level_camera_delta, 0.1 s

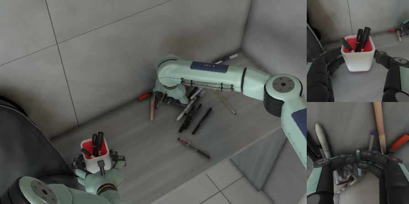R 70 1095 945, 6 93 36, -85 -15 50, 0, tips 0 -13 158, 15 14 161, -15 7 158. L -185 1033 631, -29 41 86, 95 0 32, 77, tips 0 52 177, 15 -48 178, -15 -48 178. Camera 1105, 0 76 65, 100 0 0

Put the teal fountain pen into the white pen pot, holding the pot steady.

R496503485500500500499t500503498i500494497m500500500 L500500500500500500485t500484498i500512498m500512498
